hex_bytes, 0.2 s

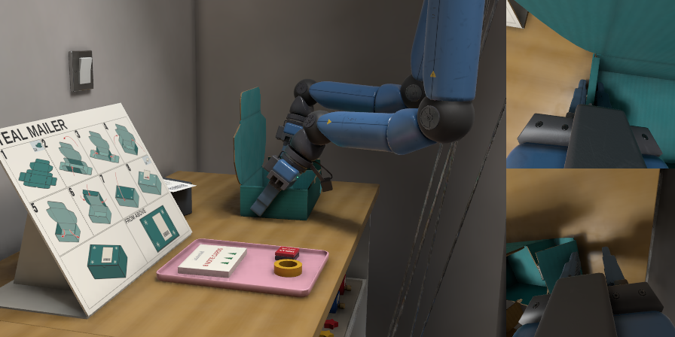R 83 360 1723, -30 92 -25, 17 31 94, 41. L 16 378 1399, -58 81 3, 24 13 96, 18. Camera 401, 0 20 98, 100 0 0

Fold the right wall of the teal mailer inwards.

83A6517669708358168D48007FF800800800800DCB
